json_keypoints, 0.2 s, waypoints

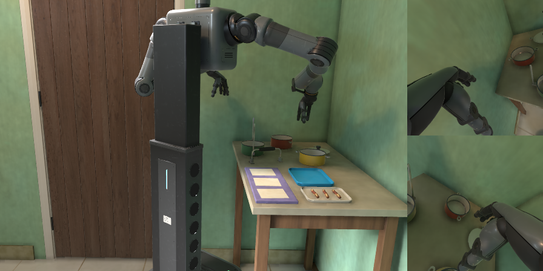R 507 -286 1009, -9 -2 -100, 85 52 -9, 96, tips 17 -13 122, 29 106 123, 6 107 125, -18 107 121. L 379 142 1111, 0 0 -100, -100 0 0, 96, tips 17 13 122, 29 -106 123, 6 -107 125, -18 -107 121. Base. Camera -1145 -983 1343, 76 61 -24, 63 -78 2
{"right": {"points": [518.0, -283.7, 1128.8, 457.3, -316.2, 1014.7, 555.8, -255.8, 1004.1], "thumb": [16.8, -12.7, 121.9], "index": [29.1, 106.0, 123.5], "middle": [5.6, 107.0, 124.6], "ring": [-18.0, 106.8, 121.1]}, "left": {"points": [379.6, 141.9, 1230.9, 321.1, 142.4, 1111.2, 437.1, 142.3, 1110.7], "thumb": [16.9, 12.6, 122.0], "index": [29.1, -106.0, 123.5], "middle": [5.6, -106.9, 124.6], "ring": [-18.0, -107.0, 121.0]}, "base": [0.0, 0.0, 0.000]}

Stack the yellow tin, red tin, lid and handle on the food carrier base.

{"right": {"points": [512.1, -320.0, 1111.4, 448.9, -354.0, 999.1, 548.8, -296.6, 985.4], "index": [29.1, 105.9, 123.5]}, "left": {"points": [379.4, 142.0, 1230.8, 320.7, 142.4, 1111.1, 436.7, 142.4, 1110.5]}}
